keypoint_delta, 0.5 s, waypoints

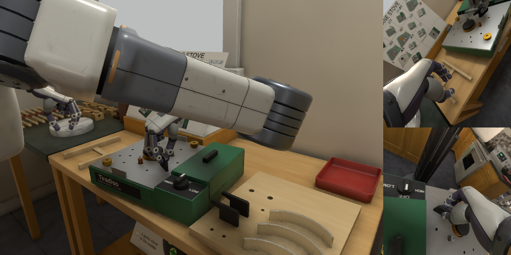R -84 309 632, -5 100 -1, -88 -5 -47, 3, tips 15 38 125, 24 56 125, 6 56 126, -10 43 55, -22 42 50. L -405 268 787, 0 100 -1, -93 0 -36, 24, tips 15 -28 124, 24 -67 125, 6 -67 125, -10 -40 66, -22 -39 60. Base. Camera 1186, -1 34 94, 100 3 0

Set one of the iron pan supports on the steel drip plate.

R500500500516502508484500492t500491499i500507500m500508499r500499505l500499504 L499500500497500497505500501t500500500i500500500m500501500l500500500 B500500500
